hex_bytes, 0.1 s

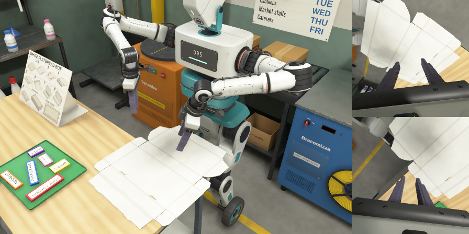R -198 776 1123, -1 100 0, -9 0 -100, 33. L 8 762 880, -28 95 15, -9 13 -99, 66. Base. Camera 1784, -1 59 80, 100 2 0

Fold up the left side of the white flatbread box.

7B67B18EB7FA80B96BFAF7E685E93485D7AA96F7B9800800800
